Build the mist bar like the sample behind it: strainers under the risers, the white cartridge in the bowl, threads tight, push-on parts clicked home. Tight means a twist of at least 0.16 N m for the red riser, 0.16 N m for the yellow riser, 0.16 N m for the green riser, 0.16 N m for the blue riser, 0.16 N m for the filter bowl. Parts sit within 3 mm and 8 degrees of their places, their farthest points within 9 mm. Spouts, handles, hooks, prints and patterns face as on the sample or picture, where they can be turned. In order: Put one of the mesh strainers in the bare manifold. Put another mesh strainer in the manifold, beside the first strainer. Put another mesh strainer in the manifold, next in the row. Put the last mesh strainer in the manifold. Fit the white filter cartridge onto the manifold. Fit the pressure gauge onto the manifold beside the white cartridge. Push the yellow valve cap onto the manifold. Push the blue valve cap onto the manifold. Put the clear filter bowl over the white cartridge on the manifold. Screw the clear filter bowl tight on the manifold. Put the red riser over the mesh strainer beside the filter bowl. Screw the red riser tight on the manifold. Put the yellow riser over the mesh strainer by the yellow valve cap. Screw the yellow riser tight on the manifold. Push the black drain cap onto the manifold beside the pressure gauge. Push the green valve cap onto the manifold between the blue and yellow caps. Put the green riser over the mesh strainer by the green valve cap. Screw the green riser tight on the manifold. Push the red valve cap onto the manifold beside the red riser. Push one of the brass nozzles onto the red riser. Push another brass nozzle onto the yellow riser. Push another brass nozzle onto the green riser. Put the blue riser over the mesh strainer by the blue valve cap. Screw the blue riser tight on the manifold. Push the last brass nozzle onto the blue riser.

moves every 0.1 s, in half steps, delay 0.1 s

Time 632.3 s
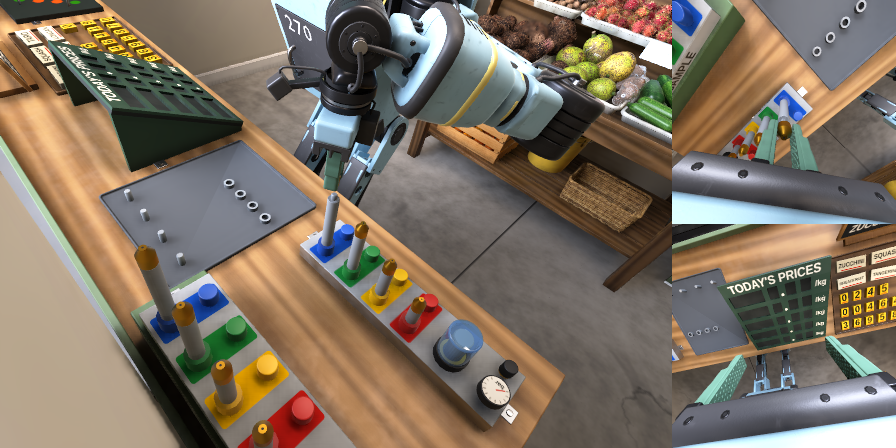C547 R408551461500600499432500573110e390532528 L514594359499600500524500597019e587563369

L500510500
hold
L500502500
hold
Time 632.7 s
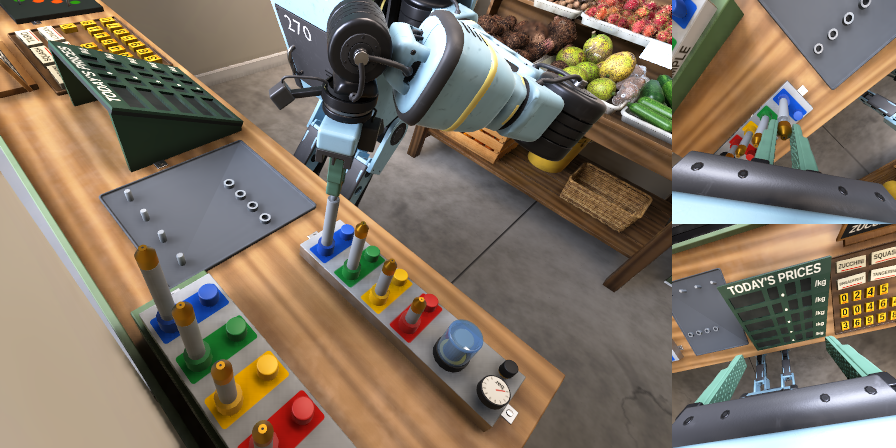C547 R408551461500600499432500573110e390532528 L514595359500600500524500597019e587563369

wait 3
L501502498
L501506498
L501510498
L500510500
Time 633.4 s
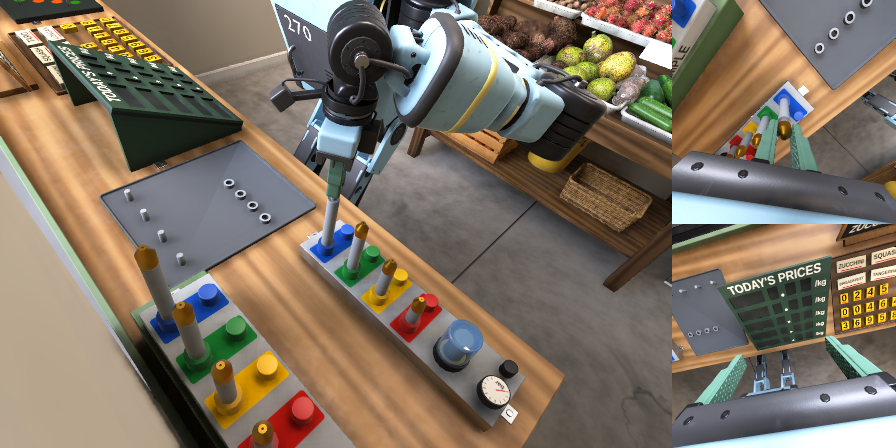C547 R408551461500600499432500573110e390532528 L514597359500600500524500597019e587563369

L500512500
L500512500
L500512500
L500516500
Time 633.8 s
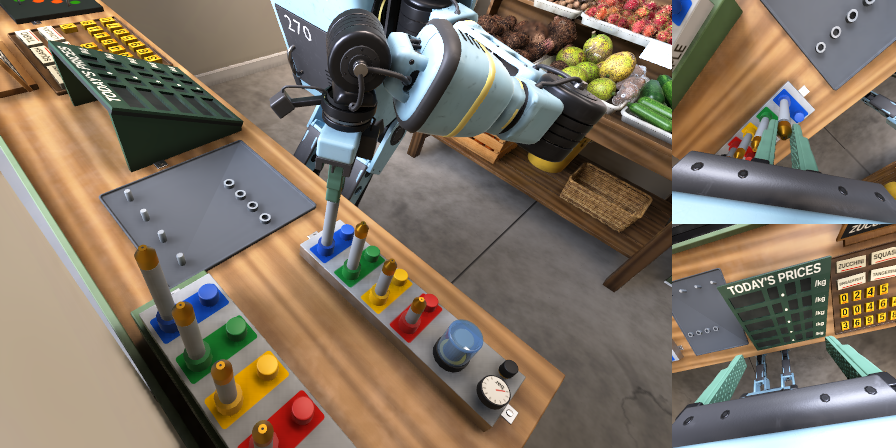C547 R408551461500600499432500573110e391532528 L514598359500600500524500597019e588564369

L500522500
L500526500
L500528500
L500528500
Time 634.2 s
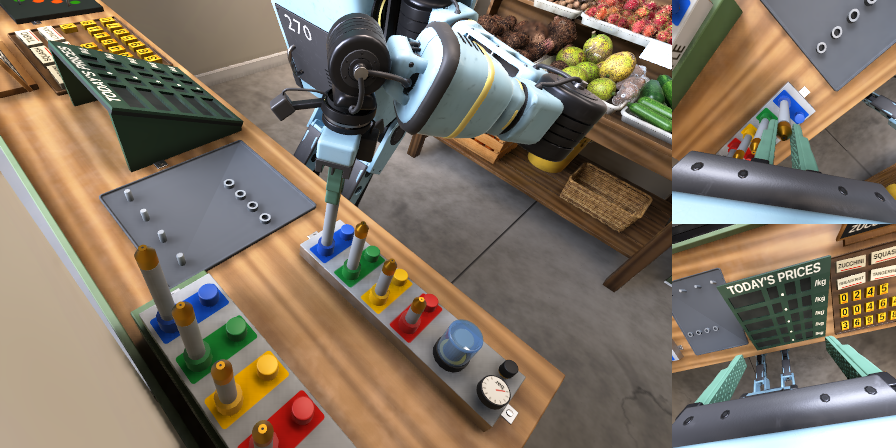C547 R408551462500600499432500573110e390532528 L514600359499600499525501597019e588564369

hold
hold
hold
L503510499
L503504499503500499510
